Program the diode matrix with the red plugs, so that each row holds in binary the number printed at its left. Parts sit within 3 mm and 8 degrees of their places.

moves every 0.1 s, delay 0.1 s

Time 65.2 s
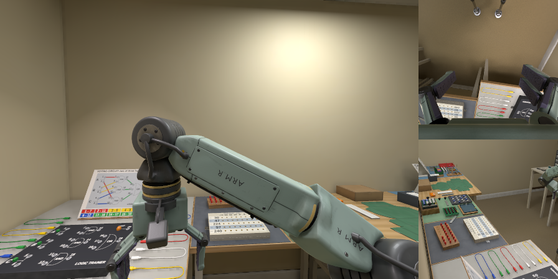C503 R481562305500600500403500477120e557545286 E486502

hold
B502499499
B509496498
B519492495
B529487493
B537483490
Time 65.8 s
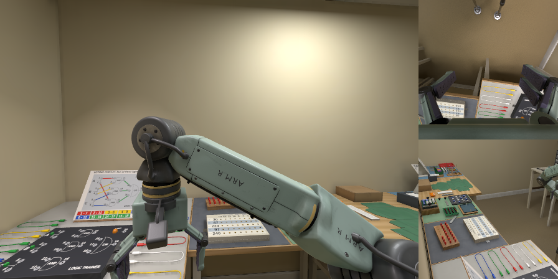C503 R481562305500600500403500477120e557545284 E486502

B544479488
B551476486
B556474485
B562472484
B564471483
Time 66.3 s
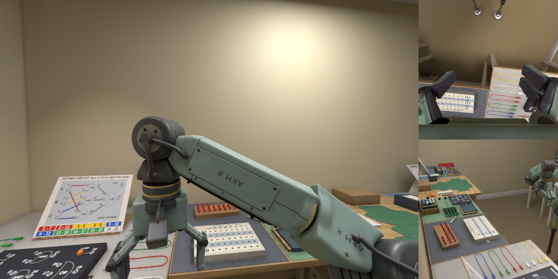C503 R481562305500600500403500477120e556545283 E486502

B566470482
B566469482
B563470483
B559472484
B556474485
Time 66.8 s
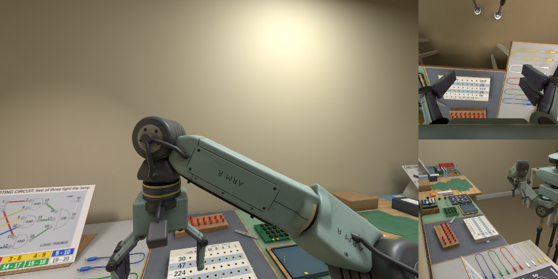C503 R481562305500600500403500477120e557545286 E486502

B549478487
B543481489
B536484490
B528487493
B518492495
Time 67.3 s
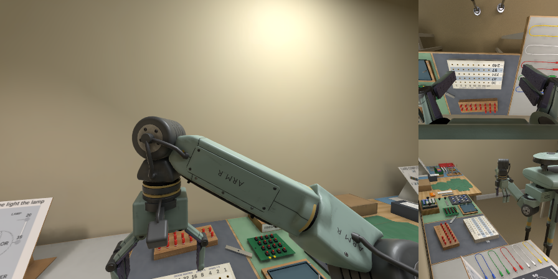C503 R481562305500600500403500477120e557545285 E486502

B508496498
hold
hold
hold
hold
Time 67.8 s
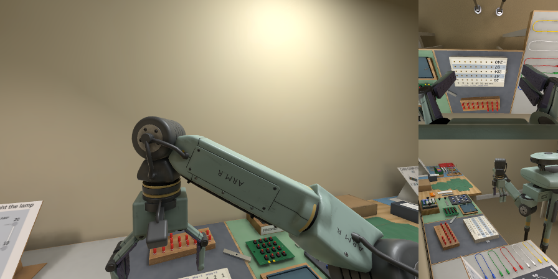C503 R481562305500600500403500477120e557545286 E486502

hold
E500501
E502514
E506541
E511575
E515603
E517616
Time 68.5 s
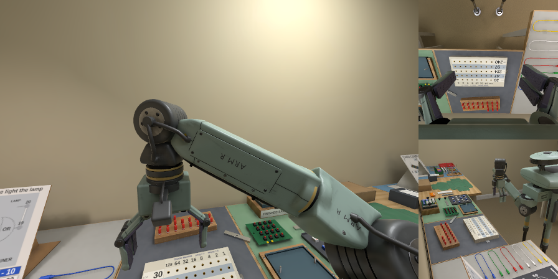C510 R483559305500600500402500479120e558542284 E487510

E516609
E512582
hold
hold
hold
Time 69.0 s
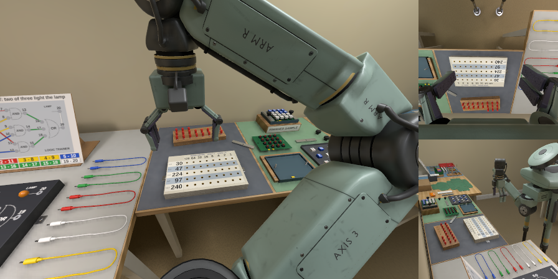C539 R489545309500600500401500486120e563528283 E492538

hold
hold
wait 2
R498500505500502500460
R496500512500504500460
R493500521500506500460
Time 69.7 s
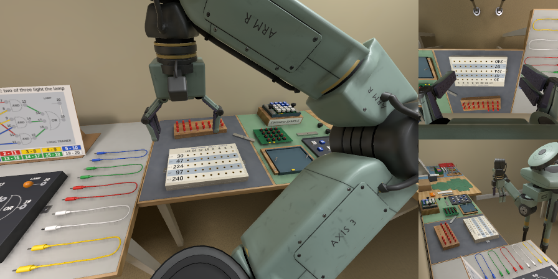C540 R489545311500600500401500488118e563527283 E492540

R491500528500508500460
R488500535500509500460e484490511
R486500543501509500460e479489514
R484500550501509500460e475493522
R483500554501509500460e471499530
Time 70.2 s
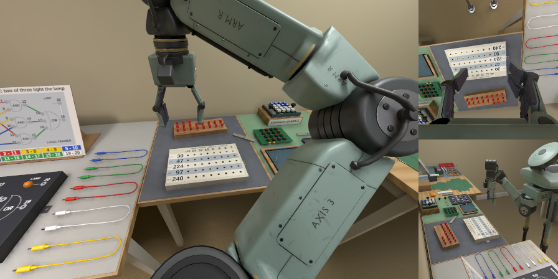C540 R482544332500600499400500504072e553523292 E492540

R482500556501509500460e468502532
R481501556501509500460e465504531
R481502557501509500464
R481504558501509500500
R481507557502509500500
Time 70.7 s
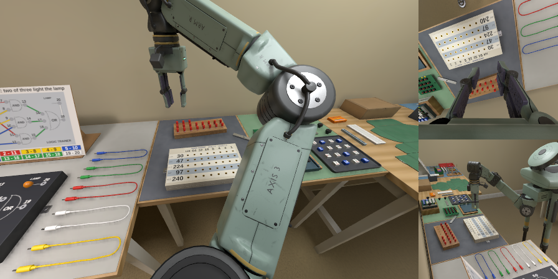C540 R473545360500600498402501520027e533524308 E492540

R481511556502509500500
R482516555502509500500
R482521555501509500500
R483526551501509501500
R484530549502509500500
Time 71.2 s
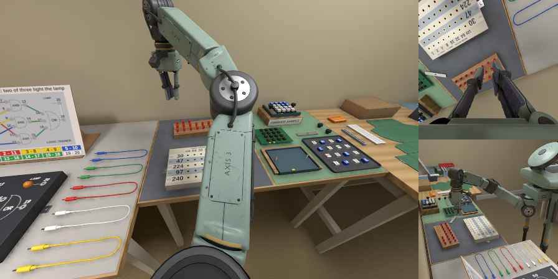C540 R465552386500600498406501534018e514529318 E492540

R486534543502509500500
R487537538501508500500
R490541531501508500500
R491543525501508499500
R495541518501508499500
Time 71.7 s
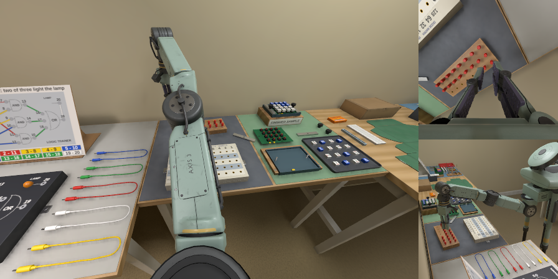C540 R459571405500600499413500548018e487541325 E492540

R496537510501506500500
R500531505501504500500
R500525502
R498519500
R499513500
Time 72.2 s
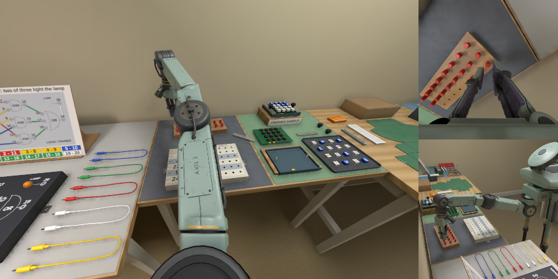C540 R457588409501600500417501555018e493550329 E492540

R501508500
R500505501
hold
hold
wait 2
R501502499
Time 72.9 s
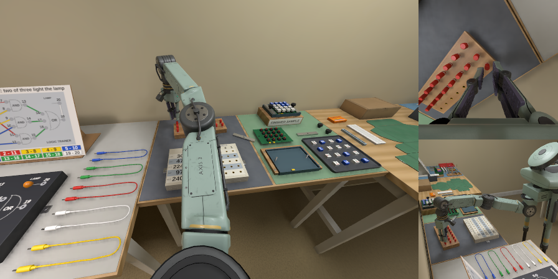C540 R458591409500600500417500555018e494551329 E492540

R502505498
R502509499
R501511499
R500514500
R500515500
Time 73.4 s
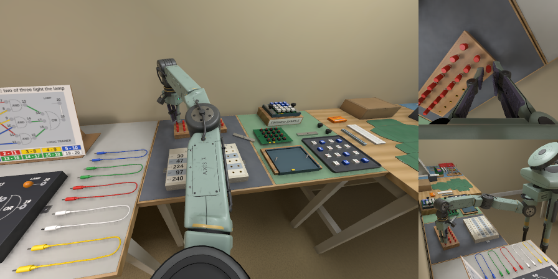C540 R458595408500600500416500555018e498552330 E492540

R501513500
R501508500500500500482
hold
R499502500
hold
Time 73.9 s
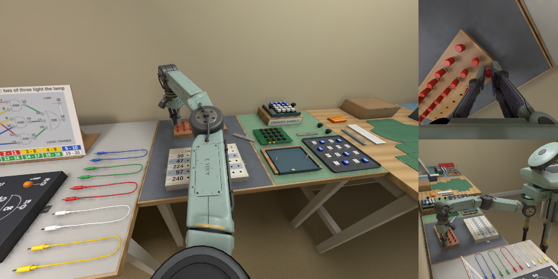C540 R458599408500600500417500555010e501554330 E492540

R500501500
hold
hold
R500495500
R500489500
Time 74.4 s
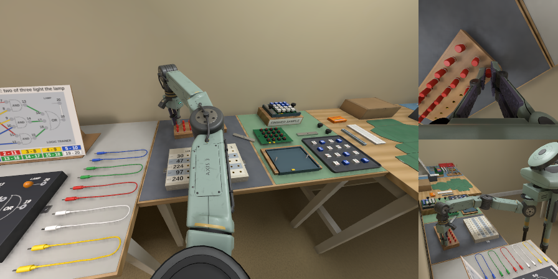C540 R458599408500600500416500555009e501554330 E492540

R500479500
R502473497
R508472486
R515474473
R522479461500501500500
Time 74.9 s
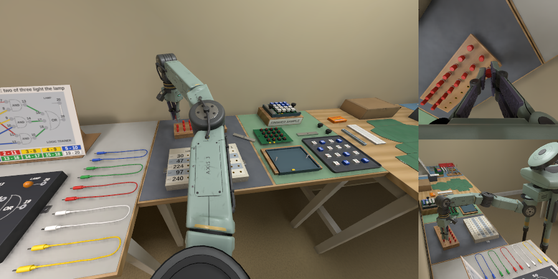C540 R460588405501600500417500555009e501549329 E492540

R526484453
R528491449499502501500
R528495449498502501500e556487474
R528498449
R528499449498501500500
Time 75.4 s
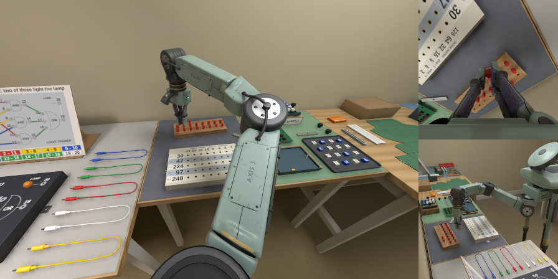C540 R475582378500600501418499557009e538540315 E492540

R528500448
R528501449498502500500
R528500449
R529500448499502500500
R528501449
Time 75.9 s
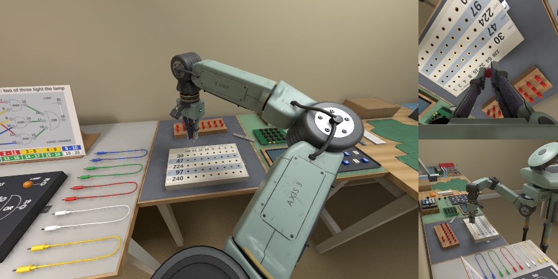C540 R489581352500600501419499559009e559538297 E492540

R528502449499501500500
R526503452498502500500
R523504456e525504462
R520506464
R516508471499501500500
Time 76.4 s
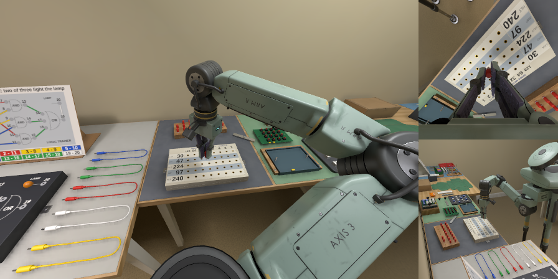C540 R501583329500600501421500561009e574540278 E492540

R509513483
R503517494
R500516499
R500512500
R500507500
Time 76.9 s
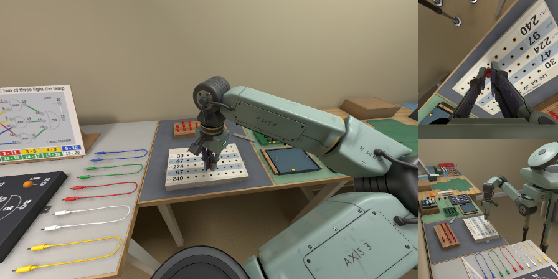C540 R504590325500600500421500562009e577544274 E492540

R500504500
R500503500
hold
hold
hold
R500504500
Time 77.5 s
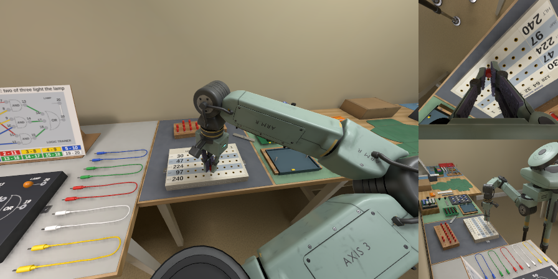C540 R504591325500600500421500562009e577545274 E492540

R500508500
R500511500
R500512500
R500514500
R500517500
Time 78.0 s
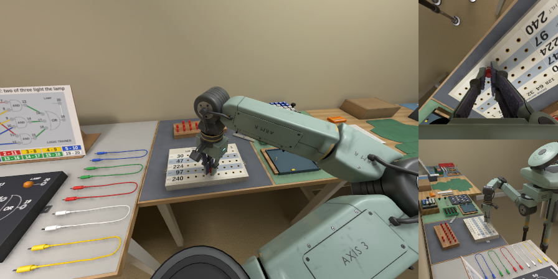C540 R504595325500600500421500562009e578547275 E492540

R500518500
R500517500
hold
hold
R500507500
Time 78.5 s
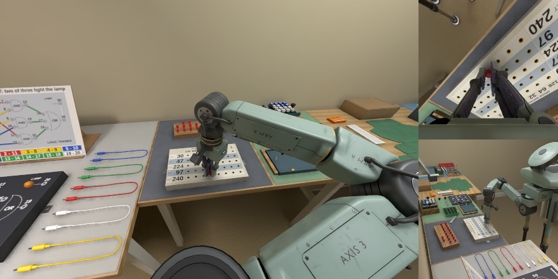C540 R504598325500600501421499562009e578548275 E492540

R500502500499500500510
R500501500
hold
R500499500
hold
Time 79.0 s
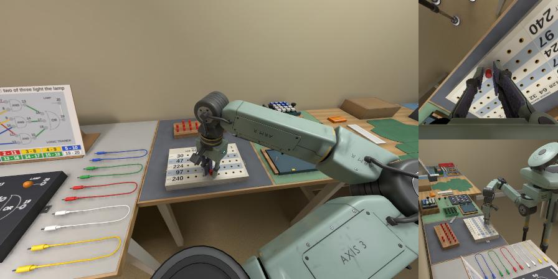C540 R504598324500600500421500562019e578548275 E492540

hold
hold
R500494500
R500488500
R500480501e497489498
R499475504e494486500
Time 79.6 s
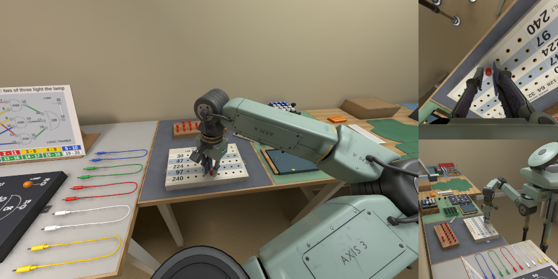C540 R504595324500600500421500562019e578547275 E492540

R493474515e489485511
R487478528500499500500e482486524
R482483541
R479488548500498500500
R478492550
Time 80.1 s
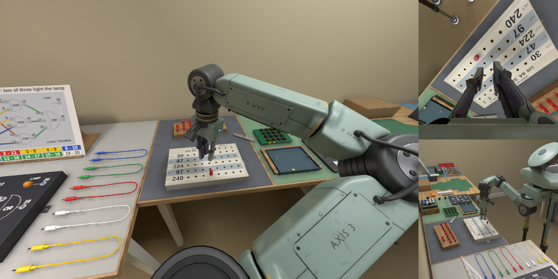C540 R499584335500600500421500561019e571540283 E492540

R477496552
R477499552501499500500
R478500551501498500500
R477500552
R477501552502498500500
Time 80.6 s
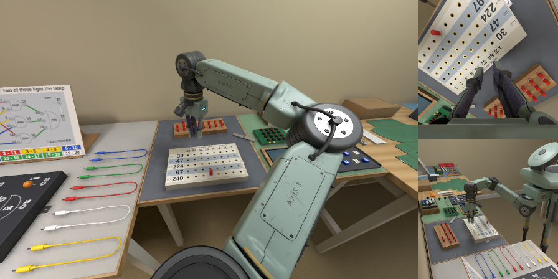C540 R488581361500600499419501559019e554539304 E492540

R477501552
R478502553501498500500
R478502552
R478503551
R479504548502499500500
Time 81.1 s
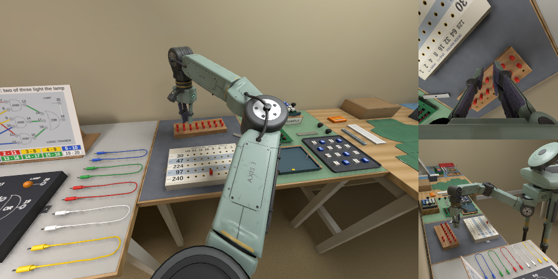C540 R475581391500600498417501556019e524543323 E492540

R482506543502498500500
R485508537
R487511530502499499500
R492517518
R497520507
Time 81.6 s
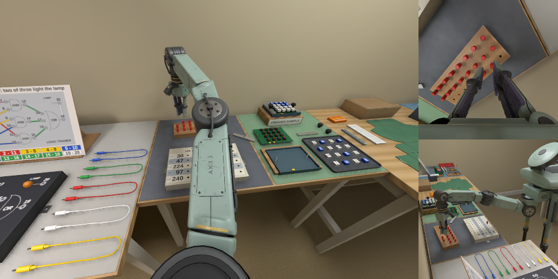C540 R467584408499600499416500555019e500548328 E492540

R502518502
R501513501
R500507501
R500503500
hold
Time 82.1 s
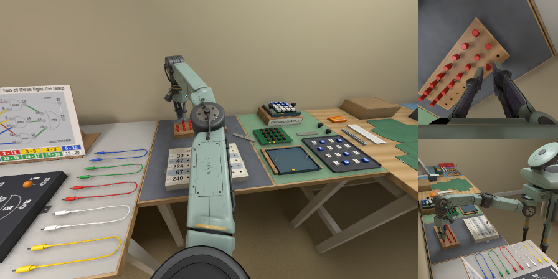C540 R466592410500600500416500554019e502551329 E492540

R500501500
hold
hold
R501505500
R501510500
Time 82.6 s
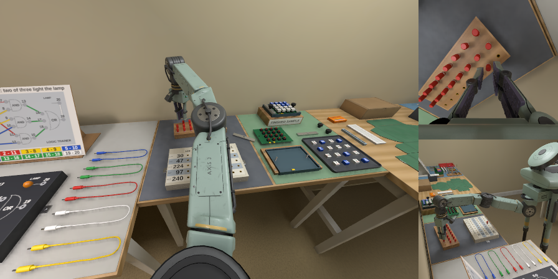C540 R466592410500600500416500555019e502551329 E492540

R501514500
R499515500
R500512500
R500508500500500500481
R500504500
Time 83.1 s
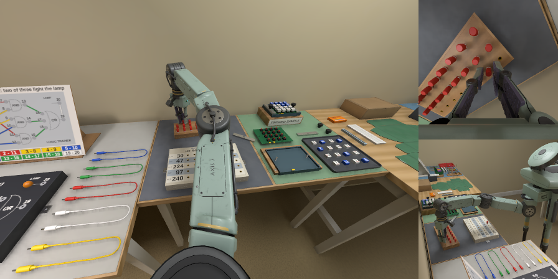C540 R467599410500600500416500555019e506554330 E492540

hold
hold
hold
R500495500
R500489500
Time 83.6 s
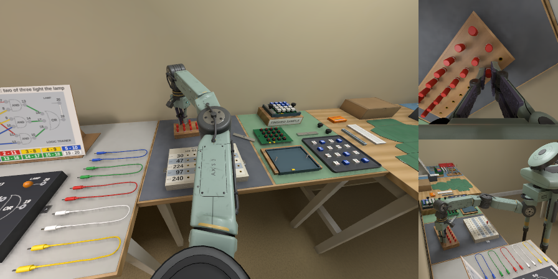C540 R467599410500600500416500555010e505554330 E492540

R500480500
R501474497
R505471486
R510473473
R515478460499501500500
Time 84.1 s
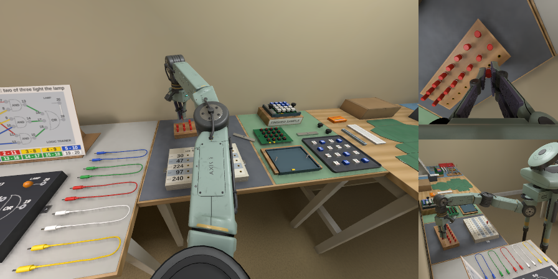C540 R467589408500600501416500554009e506549329 E492540

R518484451
R519491448499502501500e557483477
R519494446e554485473
R519497446498502501500
R519499447
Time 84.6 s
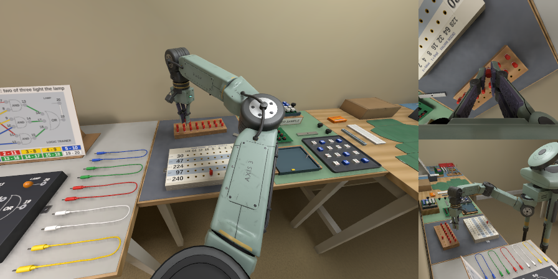C540 R476582384500600502417499556009e534541318 E492540

R519500447498502500500
R519500446
R519500446499501500500
R519501447499501500500
R519502447498502500500
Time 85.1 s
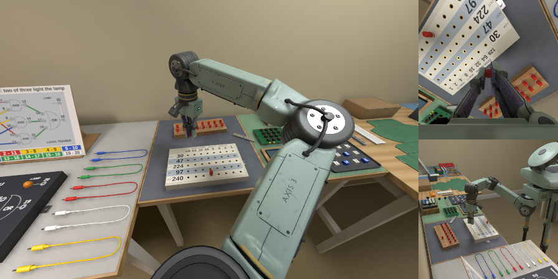C540 R486581354500600502419499558009e559538298 E492540

R518502447498502500500
R517504450
R515505457499501500500e522502468
R513508464
R510510471499501500500
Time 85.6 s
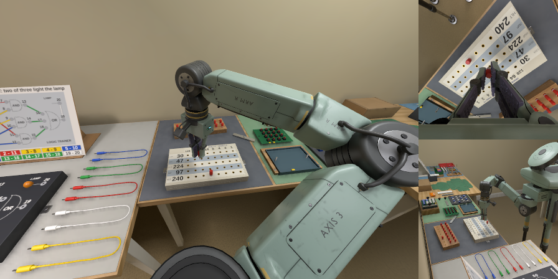C540 R495583329500600501420500560009e571539281 E492540

R505514484
R502517495
R500515499
R500511500
R500507500
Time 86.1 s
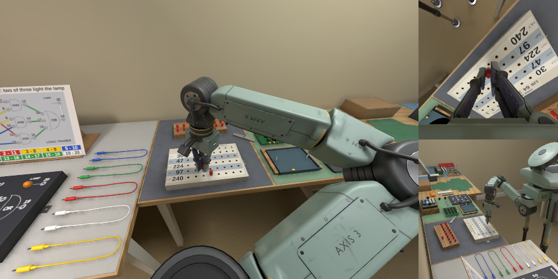C540 R497590323500600500421500561009e574542279 E492540

R500505500
R500503500
hold
hold
hold
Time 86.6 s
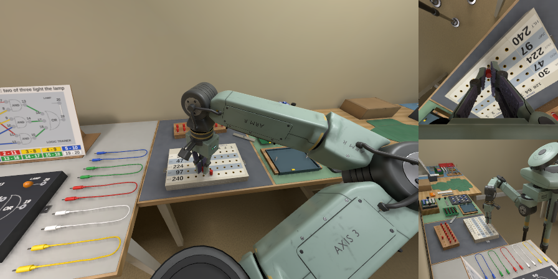C540 R497592324500600500421500561009e574543279 E492540

R500502500
R500505500
R500509500
R500512500
R500514500
R500516500
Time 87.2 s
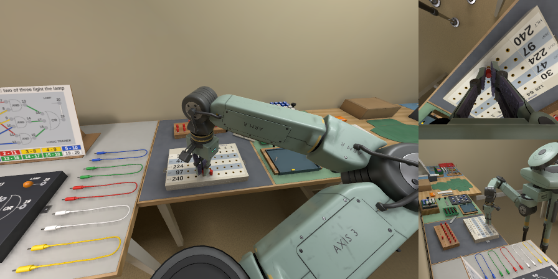C540 R497596324500600500421500561009e575545280 E492540

R500516500
R500515500
hold
R500513500
hold
